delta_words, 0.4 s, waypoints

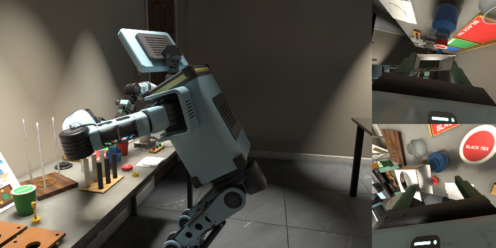R -343 334 1536, -19 84 -51, 23 54 81, 100. L -390 347 1400, 23 50 83, -96 -1 27, 83. Base. Camera 533, 0 21 98, 100 1 0

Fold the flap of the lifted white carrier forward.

R right 0 tipaway 0 close 1 L near 1 tipaway 0 close 1 B500500500
